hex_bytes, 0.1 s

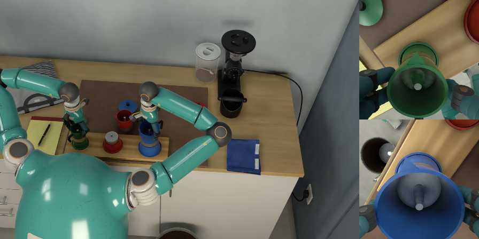R -61 1399 1066, 0 100 1, -54 -1 84, 75, tips 0 -47 145, 12 45 147, -12 46 146. L -358 1435 1080, -1 100 0, 80 1 -61, 48, tips 0 33 145, 12 -33 146, -12 -33 146. Base. Camera 1551, 3 78 63, 100 -4 0

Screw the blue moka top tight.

8038047FD7FD806A1A8598008008008008008008008008008008008007F77FBA1BBBD800800800800800800800800800800800800
